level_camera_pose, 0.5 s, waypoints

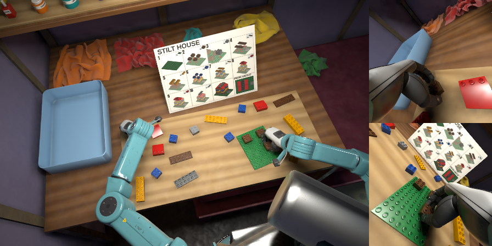R 274 1032 426, 0 100 1, -38 -1 93, 25, tips 15 27 124, 24 67 125, 5 67 125. L -282 1037 488, 0 100 0, 82 0 -57, 47, tips 15 -16 124, 23 -78 125, 6 -78 125. Base. Camera 1851, -6 89 46, 100 7 0
R568758357500600501462499593025t500500500i500500500m500500500 L430759372500600500582500443047t500500500i500500500m500500500 B500500500

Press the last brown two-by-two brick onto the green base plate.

R569759357500600501462499593010t504538483i497480493m500482492 L430760372500600500582500443014t501482498i500513499m500512499
